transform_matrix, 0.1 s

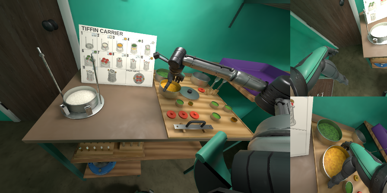R 491 -496 57, -1 1 -100, 36 -93 -1, 96, tips 15 -26 115, 21 119 116, 4 119 117, -13 120 114, -28 116 94. L 459 244 246, 0 0 -100, -100 0 0, 96, tips 15 12 123, 21 -106 124, 4 -106 125, -13 -107 122, -28 -104 102. Base. Head -35 29. Camera 187 -52 391, 56 -50 -66, -56 -82 15
right matrix: 0.933 0.359 -0.008 0.491 0.359 -0.933 0.009 -0.496 -0.005 -0.011 -1.000 0.057; gripper: 0.096; thumb: 0.015 -0.026 0.115; index: 0.021 0.119 0.116; middle: 0.004 0.119 0.117; ring: -0.013 0.120 0.114; little: -0.028 0.116 0.094
left matrix: 0.000 -1.000 -0.001 0.459 -1.000 0.000 0.000 0.244 0.000 0.001 -1.000 0.246; gripper: 0.096; thumb: 0.015 0.012 0.123; index: 0.021 -0.106 0.124; middle: 0.004 -0.106 0.125; ring: -0.013 -0.107 0.122; little: -0.028 -0.104 0.102
base: 0.000 0.000 0.000
head: -0.613 0.513

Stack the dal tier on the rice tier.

right matrix: 0.934 0.358 -0.007 0.491 0.358 -0.934 0.009 -0.496 -0.003 -0.011 -1.000 0.054; thumb: 0.015 -0.025 0.115; index: 0.021 0.114 0.119; middle: 0.004 0.115 0.120; ring: -0.013 0.114 0.118; little: -0.028 0.111 0.098
left matrix: 0.000 -1.000 -0.001 0.458 -1.000 0.000 0.000 0.244 0.000 0.001 -1.000 0.247
head: -0.611 0.513
